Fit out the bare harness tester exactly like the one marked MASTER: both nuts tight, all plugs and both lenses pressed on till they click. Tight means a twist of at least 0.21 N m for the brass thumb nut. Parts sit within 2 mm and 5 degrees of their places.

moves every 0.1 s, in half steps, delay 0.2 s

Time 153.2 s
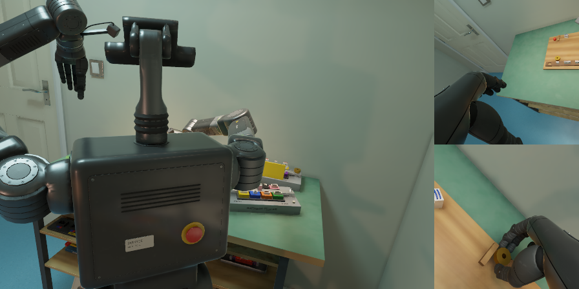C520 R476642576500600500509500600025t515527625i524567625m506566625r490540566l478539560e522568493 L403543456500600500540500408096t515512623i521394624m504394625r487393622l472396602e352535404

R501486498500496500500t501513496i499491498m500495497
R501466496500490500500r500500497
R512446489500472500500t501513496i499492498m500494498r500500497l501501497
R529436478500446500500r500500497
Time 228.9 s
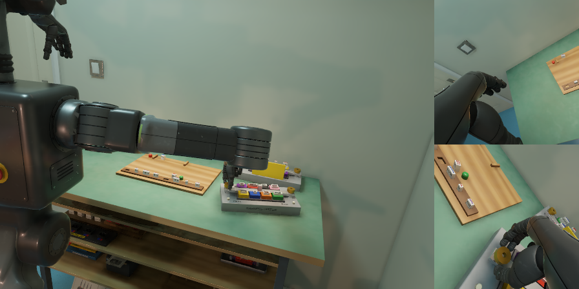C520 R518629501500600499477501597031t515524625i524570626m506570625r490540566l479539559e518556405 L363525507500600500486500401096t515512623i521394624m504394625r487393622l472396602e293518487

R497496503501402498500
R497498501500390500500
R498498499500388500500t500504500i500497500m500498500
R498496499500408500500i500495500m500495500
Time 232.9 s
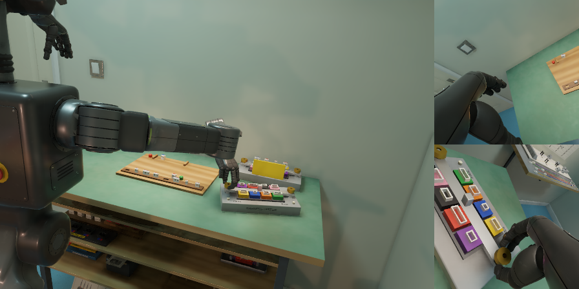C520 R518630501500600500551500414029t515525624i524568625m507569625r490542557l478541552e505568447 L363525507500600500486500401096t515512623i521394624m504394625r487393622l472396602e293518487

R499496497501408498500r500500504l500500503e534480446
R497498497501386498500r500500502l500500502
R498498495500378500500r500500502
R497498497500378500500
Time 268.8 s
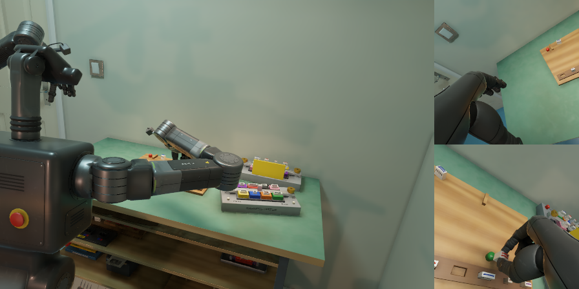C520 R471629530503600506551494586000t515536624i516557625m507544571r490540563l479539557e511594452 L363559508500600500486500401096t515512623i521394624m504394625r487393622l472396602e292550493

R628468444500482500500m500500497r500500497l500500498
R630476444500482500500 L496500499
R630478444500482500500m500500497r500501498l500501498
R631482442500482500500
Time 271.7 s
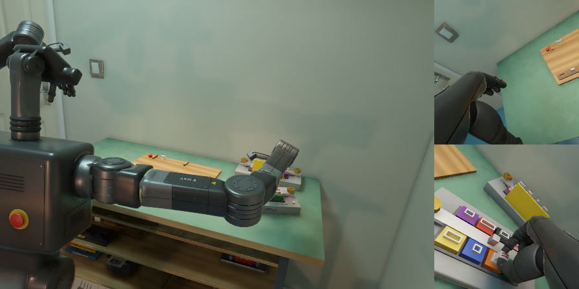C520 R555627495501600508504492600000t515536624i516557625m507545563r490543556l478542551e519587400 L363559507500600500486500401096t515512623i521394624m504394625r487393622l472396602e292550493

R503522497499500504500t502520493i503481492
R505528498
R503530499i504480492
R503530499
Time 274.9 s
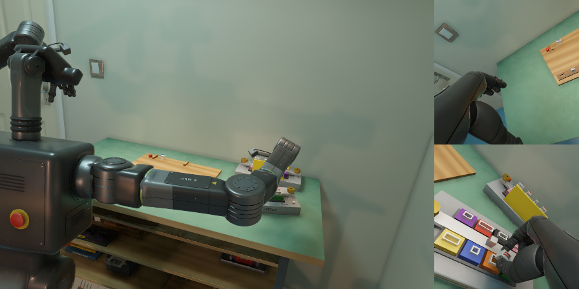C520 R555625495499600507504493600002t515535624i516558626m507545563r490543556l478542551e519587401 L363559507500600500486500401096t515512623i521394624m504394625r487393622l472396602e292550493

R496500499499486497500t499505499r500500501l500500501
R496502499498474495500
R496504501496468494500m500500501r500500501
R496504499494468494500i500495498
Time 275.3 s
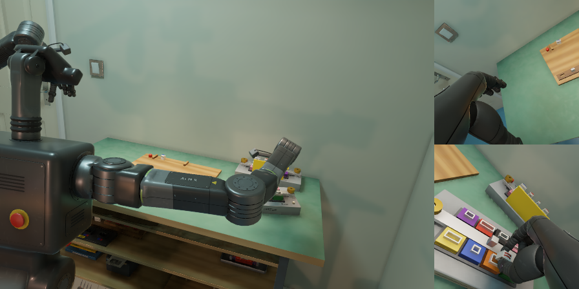C520 R554626495500600506498494600001t513535624i517557625m507544565r490542557l478541552e519587402 L363559507500600500486500401096t515512623i521394624m504394625r487393622l472396602e292550493

R496502499495478496500t501506498
hold
R498496499
hold
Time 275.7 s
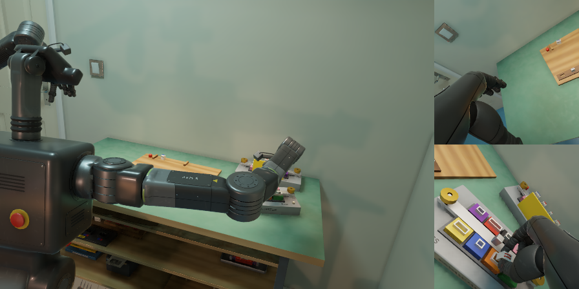C520 R554627495502600503480497598001t512535624i516558625m507544565r490542558l478541553e519588406 L363559507500600500486500401096t515512623i521394624m504394625r487393622l472396602e292550493

hold
R498498499497514501500
R497498501495528502500
R497498501495534502500
R497498501495532502500
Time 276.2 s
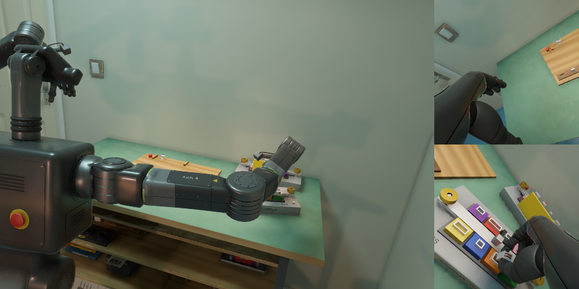C520 R554627495502600503483498599001t512535624i516558625m507544565r490542558l478541553e519588406 L363559507500600500486500401096t515512623i521394624m504394625r487393622l472396602e292550493

R498498499497522501500
hold
hold
hold
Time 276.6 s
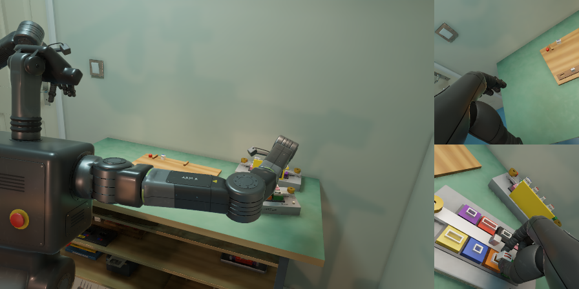C520 R554627496500600499504501600001t512535624i516558625m507544565r490542558l478541553e519588405 L363559507500600500486500401096t515512623i521394624m504394625r487393622l472396602e292550493

R497500497
R497502497
R497506497
R498506499
R498504499
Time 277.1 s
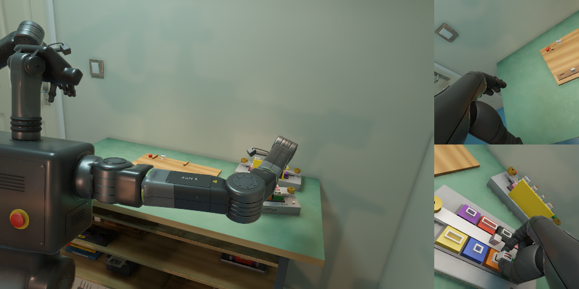C520 R554628495500600499505501600001t512535624i516558625m507544565r490542558l478541553e519588404 L363559507500600500486500401096t515512623i521394624m504394625r487393622l472396602e292550493

R498504499
hold
hold
hold
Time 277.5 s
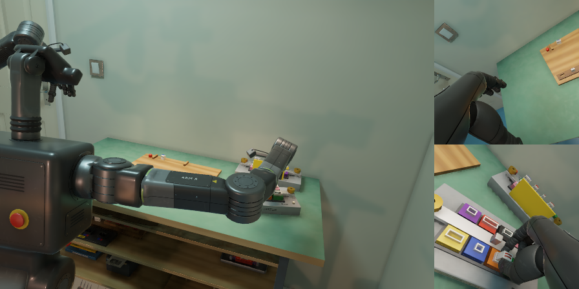C520 R554629495500600499505501600001t512535624i516557625m507544565r490542558l478541553e519588404 L363559507500600500486500401096t515512623i521394624m504394625r487393622l472396602e292550493

R498496499
R498492499
R498492499
hold
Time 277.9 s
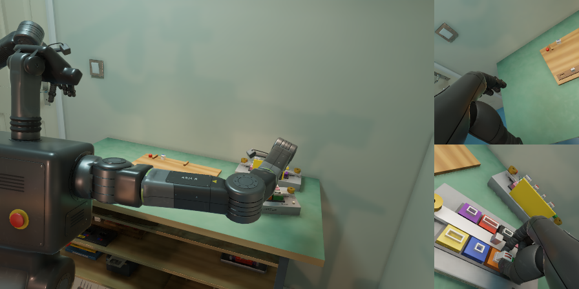C520 R554629495500600499505501600001t512535624i516557625m507544565r490542558l478541553e519588404 L363559507500600500486500401096t515512623i521394624m504394625r487393622l472396602e292550493

hold
R496498499
R496502499
R499506497
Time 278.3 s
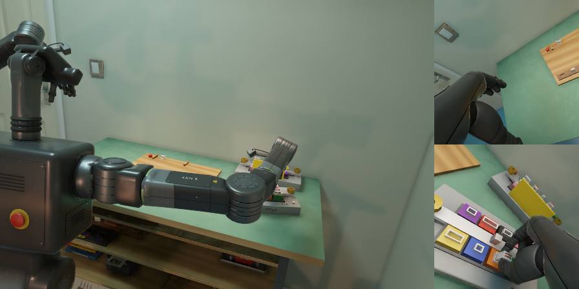C520 R554628495500600499505501600001t512535624i516557625m507544565r490542558l478541553e519588404 L363559507500600500486500401096t515512623i521394624m504394625r487393622l472396602e292550493

hold
hold
R498502499
hold
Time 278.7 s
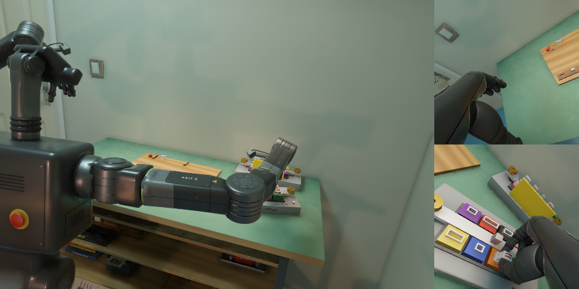C520 R554629495500600500505500600001t511535624i516557625m507544565r490542558l478541553e519588404 L363559507500600500486500401096t515512623i521394624m504394625r487393622l472396602e292550493

hold
R498496499
R498492499
R498492499501500498500
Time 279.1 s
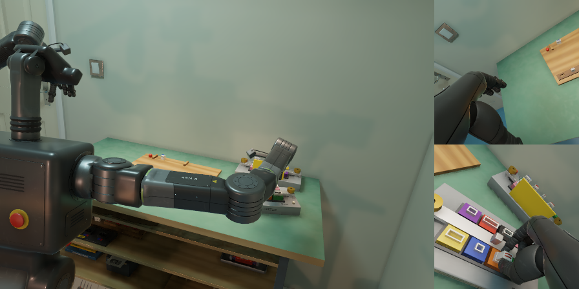C520 R554629495500600500505500600001t511535624i516557625m507544565r490542558l478541553e519588404 L363559507500600500486500401096t515512623i521394624m504394625r487393622l472396602e292550493

R498494499501502496500
hold
R498500499
R498504499
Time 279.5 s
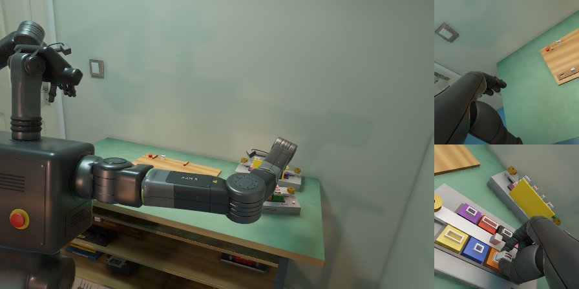C520 R554628495501600500505500600001t511535624i516557625m507544565r490542558l478541553e519587403 L363559507500600500486500401096t515512623i521394624m504394625r487393622l472396602e292550493

R498506499
hold
hold
hold
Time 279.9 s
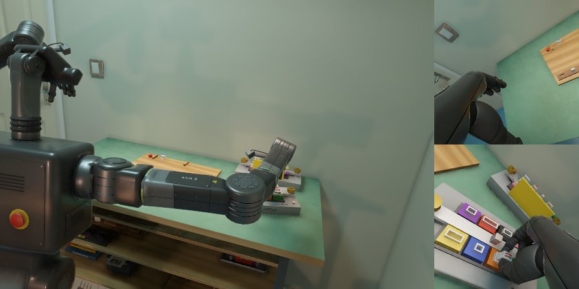C520 R554629495502600500506500600001t511535624i516557625m507544565r490542558l478541553e519587403 L363559507500600500486500401096t515512623i521394624m504394625r487393622l472396602e292550493

R498496499
R498492499
R498488499
R498486499
hold
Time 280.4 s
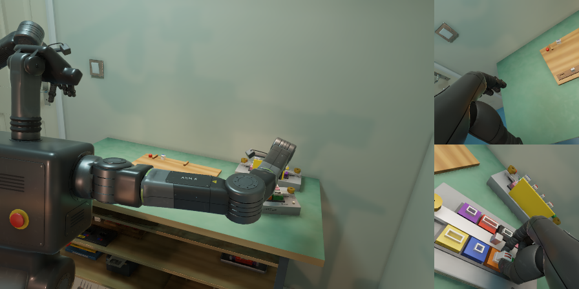C520 R554628495502600500506500600001t511535624i516557625m507544565r490542558l478541553e519587403 L363559507500600500486500401096t515512623i521394624m504394625r487393622l472396602e292550493

hold
hold
R499498497503504499500
R499500497503508499500
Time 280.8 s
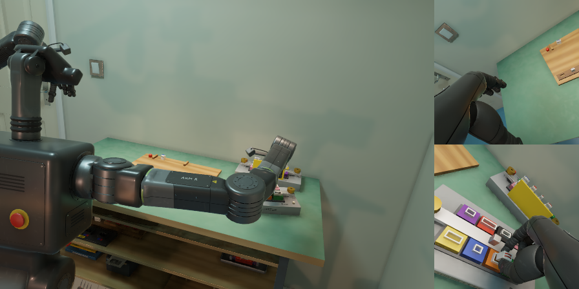C520 R554627495502600500506500600001t511535624i516557625m507544565r490542558l478541553e519587403 L363559507500600500486500401096t515512623i521394624m504394625r487393622l472396602e292550493

R497502497503506499500
R498502499
R499502497
R498502499
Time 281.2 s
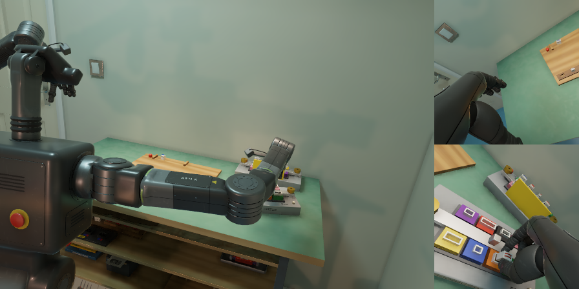C520 R554628495502600501509499600001t511535624i516557625m507544565r490542558l478541553e519587402 L363559507500600500486500401096t515512623i521394624m504394625r487393622l472396602e292550493

R498504499
R498504499
hold
R498502499
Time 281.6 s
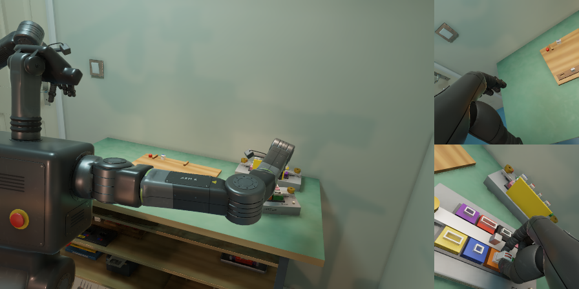C520 R554629495502600501509498600001t511535624i516557625m507544565r490542558l478541553e519587402 L363559507500600500486500401096t515512623i521394624m504394625r487393622l472396602e292550493

hold
hold
Rt501503500i501498500
Rt501500500i500500501
Rt500499500i500501500
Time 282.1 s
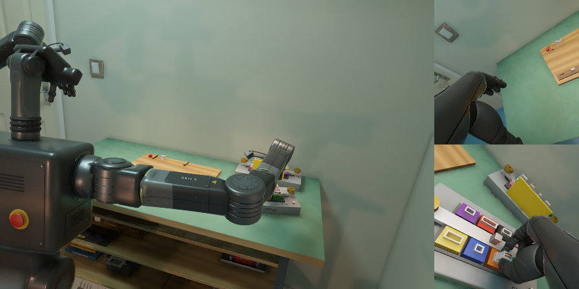C520 R554629495502600501509498600001t511535624i516557625m507544565r490542558l478541553e519587402 L363559507500600500486500401096t515512623i521394624m504394625r487393622l472396602e292550493

Rt500498499i499502499
Rt500498500
Rt500497500i500503500
Rt500497500i499503500m500500501r500500501l500500501
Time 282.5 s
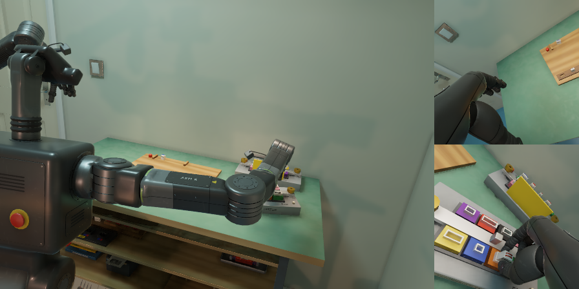C520 R554629495502600501509499600003t512533624i516559625m507544565r490542558l478541553e519587402 L363559507500600500486500401096t515512623i521394624m504394625r487393622l472396602e292550493

Rt502497500i500504500m500501503r500499504l500499503
Ri499503500m500500504r500499505
Rt503499501i500503501m499500504r500500504l500500503
R499494497t502498501i500502501m499501503r500500502l501498503
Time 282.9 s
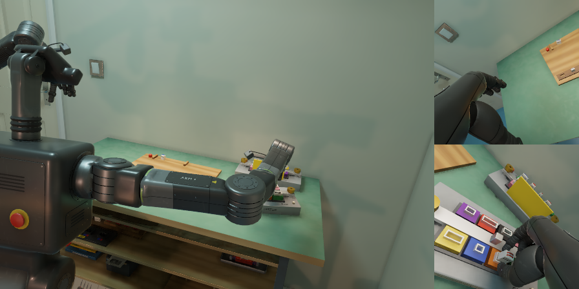C520 R554629495502600501509499600009t512530624i516562624m507545567r490542560l478541554e519587402 L363559507500600500486500401096t515512623i521394624m504394625r487393622l472396602e292550493

R499490497m500500502r500500502
R499486497502500501500i500501500m500500502l501499503
R499484497506496502500m500500502r500500502
R499486496508494501500m500500502r500499501
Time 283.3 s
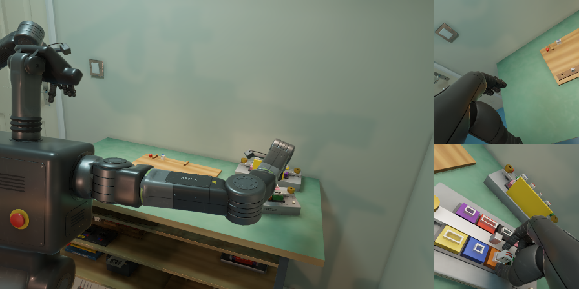C520 R554629495502600501509499600012t515528625i516565626m506545571r490541564l479539558e519587402 L363559507500600500486500401096t515512623i521394624m504394625r487393622l472396602e292550493

R499490496508494501500m500500502r500499501
R499494497506496502500r500499501
R499496497504498501500m500499501
Rm500499501
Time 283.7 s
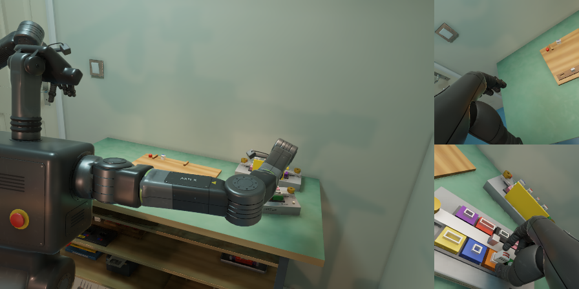C520 R555627495501600506506494600012t515528625i516566625m506544573r490540565l479539559e519587400 L363559507500600500486500401096t515512623i521394624m504394625r487393622l472396602e292550493

hold
hold
R498494499t501503499i500498499
Rt501508498i501494498m500500498r500500499l500500499
R498494499t500506500i500496500m500501500r499500500l500499500
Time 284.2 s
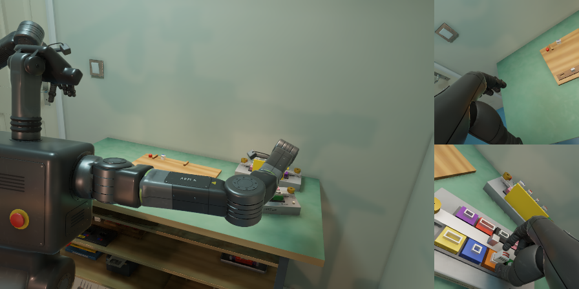C520 R555627495501600507505493600012t515528625i516566625m506543574r490540566l479539559e519587400 L363559507500600500486500401096t515512623i521394624m504394625r487393622l472396602e292550493

Rt500503501r500500501
Rt499501501m500500501r500500501l500500501
Rt500504500i500497500
Rt500505500i500496500
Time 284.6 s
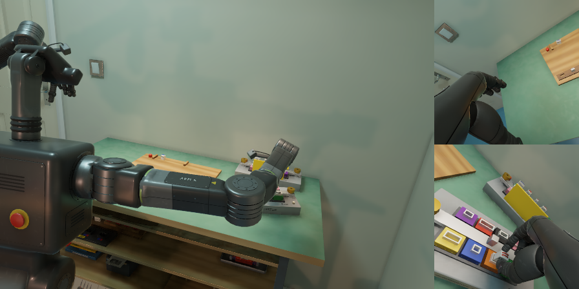C520 R555626495501600507505493600005t515533625i516562625m506544574r490540566l479539560e519587400 L363559507500600500486500401096t515512623i521394624m504394625r487393622l472396602e292550493

Rt500505500i500496500
Rt500502499i500499499
Rt501507497i501493497m500500499r500500498l501500498
Rt501512495i502488496m500500497r500500497l501500497
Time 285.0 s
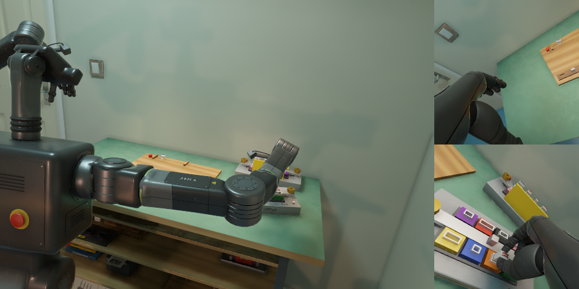C520 R555626495501600507505493600001t515536625i516560626m506543574r490540566l478539560e519587400 L363559507500600500486500401096t515512623i521394624m504394625r487393622l472396602e292550493

Rt501514495i502487496
R498496499m500500497r500500497l501500497
Rm500500497r500500497
Rm500500497l501500498
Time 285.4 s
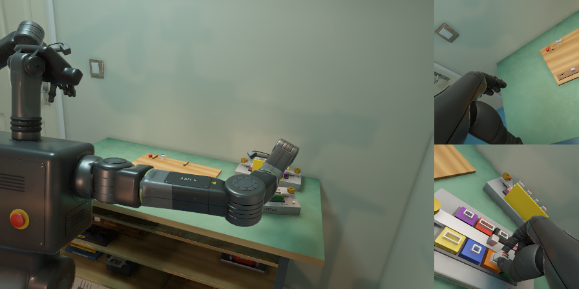C520 R555626495501600507505493600000t515537624i516559625m507544571r490540564l479539557e519587400 L363559507500600500486500401096t515512623i521394624m504394625r487393622l472396602e292550493

Rm500500497r500500497l500500498
hold
R497496497501500496500m500500497r500500497l500500498
R495496496505500491500
R496498494508500490500m500500497r500501498l500501498
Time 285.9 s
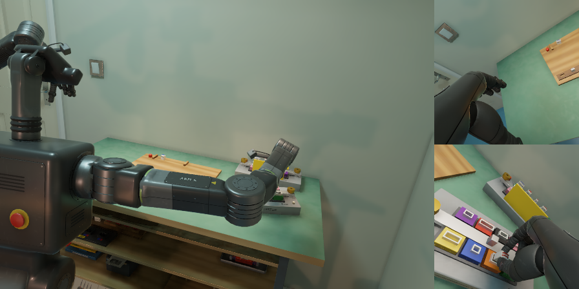C520 R555626495501600507505493600000t515537624i516559625m507544568r490540560l479539554e519587400 L363559507500600500486500401096t515512623i521394624m504394625r487393622l472396602e292550493

R495500496
R497504497m500501497
R498506499r500501499l500501499
R498506499
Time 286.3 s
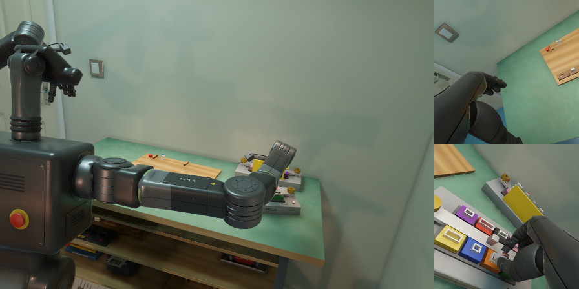C520 R554626494506599511505489599000t515537624i516559625m507544565r490540558l479540552e518586397 L363559507500600500486500401096t515512623i521394624m504394625r487393622l472396602e292550493

R498504499
Rt502513496r499501499l500501499
hold
hold
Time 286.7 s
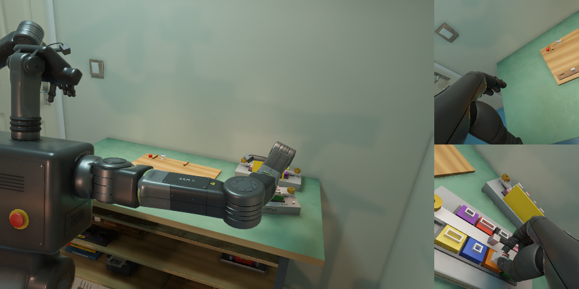C520 R554627495506599511505489599000t515537624i516559625m507545563r490541557l478541551e518586397 L363559507500600500486500401096t515512623i521394624m504394625r487393622l472396602e292550493

R501512498t502518493i503483493r500501499
R503522497499500502500t503519492i504481492
R505528498
R503530499i503481492r500501500
R503530499
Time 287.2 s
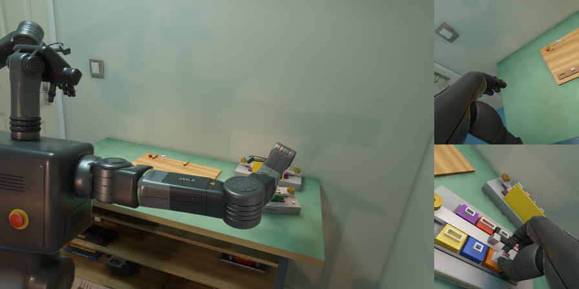C520 R555628494505599512505488599000t515538624i516559625m507545563r490542556l478542551e518586396 L363559507500600500486500401096t515512623i521394624m504394625r487393622l472396602e292550493

R502522501
R500510500
R497502501
R497500501
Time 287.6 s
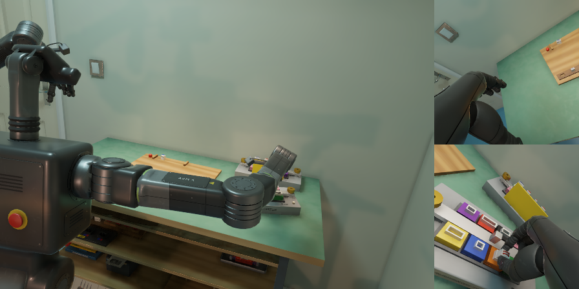C520 R555629494505599512505487599000t516539623i517560625m507545563r490543556l478542551e518586397 L363559507500600500486500401096t515512623i521394624m504394625r487393622l472396602e292550493

hold
R498502499
hold
hold
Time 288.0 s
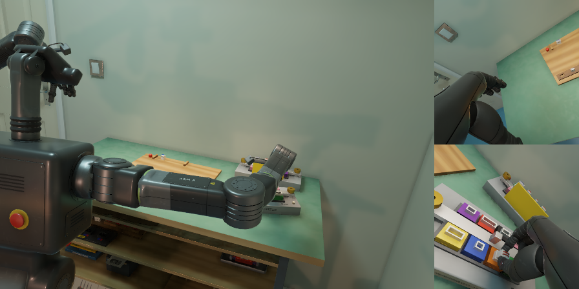C520 R555629494505599511505489599000t515539623i517559625m507545563r490543556l478542551e518586397 L363559507500600500486500401096t515512623i521394624m504394625r487393622l472396602e292550493

R498498499
R498492499
hold
hold
R496494499500500500500
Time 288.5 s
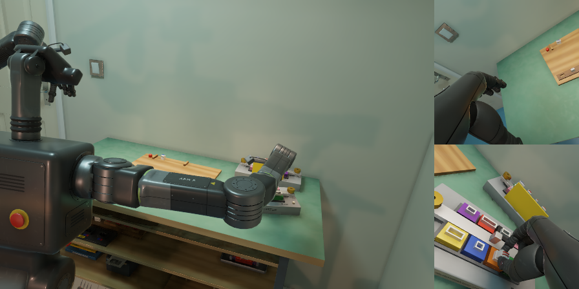C520 R555629494505599511505489599000t515539623i517559625m507545563r490543556l478542551e518586397 L363559507500600500486500401096t515512623i521394624m504394625r487393622l472396602e292550493

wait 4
R496492499
hold
hold
R496492499t501510497i501490497
Rt500501500i500500501
Rt500499500i500501500
Rt500499500i500501500
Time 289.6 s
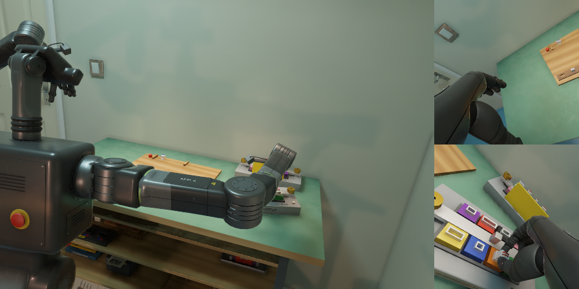C520 R554629495504599510505489599000t515538624i517560625m507545563r490543556l478542551e518586397 L363559507500600500486500401096t515512623i521394624m504394625r487393622l472396602e292550493

Rt500498499i500502499
Ri500502499
Rt501498500
Rt501496500i500501500m500499503r500499502l500499501
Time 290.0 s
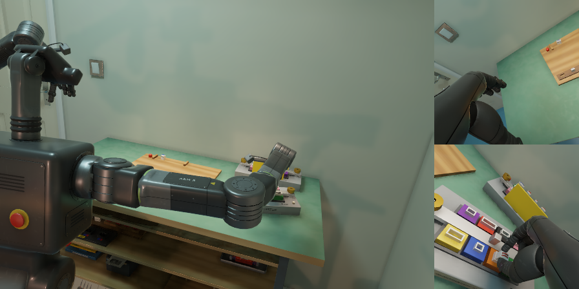C520 R554628494505599511505489599003t514536624i517562625m507545563r490543556l478542551e518586397 L363559507500600500486500401096t515512623i521394624m504394625r487393622l472396602e292550493

R494484500t500497501i499499501m500499507r500497504l501498505
R489460502500504500500t500497501i499500501m500499509r500499505l500499504e502508501
R462450510499508502500t500498501r500499503l501498504
R424458524499512502500m499500505r500501504l500499504
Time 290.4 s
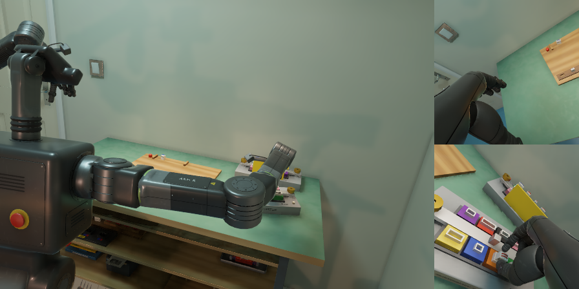C520 R554626495504599511505489599006t515532624i516563625m507544567r490541559l478540553e518586397 L363559507500600500486500401096t515512623i521394624m504394625r487393622l472396602e292550493

R388476535497514501500l501499504
R371488541497516501500r500501503l500500504
R366496544499516502500m500500501r500500502
R365504546499514502500
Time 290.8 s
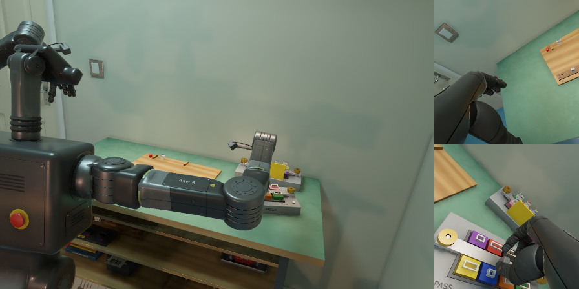C520 R538620500504599509513490599008t515531624i516563626m506543573r490542563l479539558e518587396 L363559507500600500486500401096t515512623i521394624m504394625r487393622l472396602e292550493

R368508544499514504500r500499501
R368512544499514504500
R368518542499514504500r500499501
R366522542499512502500
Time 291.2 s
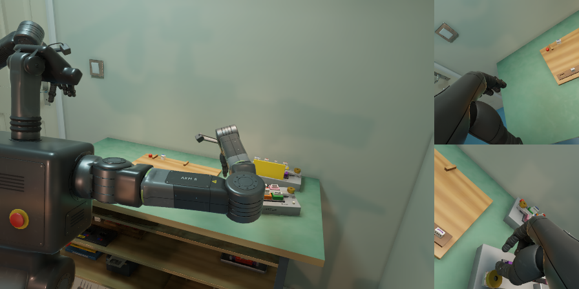C520 R512621509504600508523491597008t515531624i516563626m506543574r490541565l478539560e519587404 L363559507500600500486500401096t515512623i521394624m504394625r487393622l472396602e292550493

R373528540499514502500e496514602
R380536538499514502500e487514608
R408544531501514503500
R441550517499510502500
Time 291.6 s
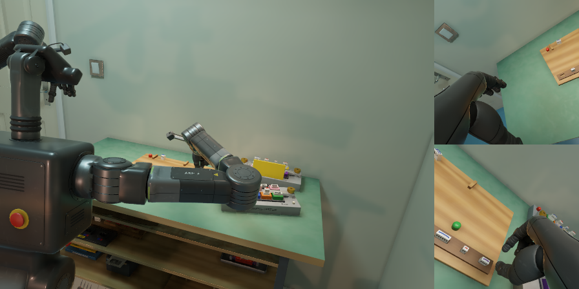C520 R487626518503600507532492594008t515531624i516563626m506543574r490541566l478539560e520590422 L363559507500600500486500401096t515512623i521394624m504394625r487393622l472396602e292550493

R472540507499508502500
hold
R499504497
hold
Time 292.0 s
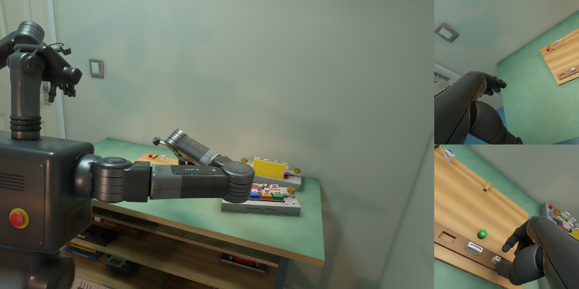C520 R476635522503600507539493592008t515531624i516563626m506543574r490540566l478539560e517594435 L363560508500600500486500401096t515512623i521394624m504394625r487393622l472396602e292549493

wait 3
R500498500
R501500498
hold
hold
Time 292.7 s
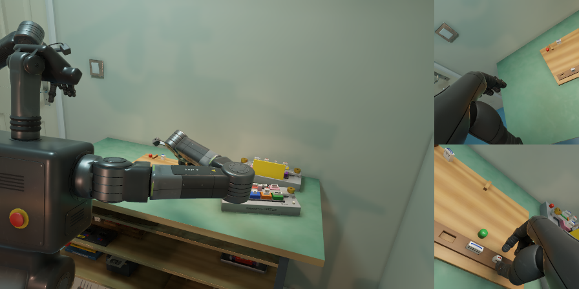C520 R476636522502600507539493592008t515531624i516563626m506543574r490540566l478539560e517594435 L363559507500600500486500401096t515512623i521394624m504394625r487393622l472396602e292549493

R498496499
hold
R498498499
R500506500
R499516502
R499518502500498500500
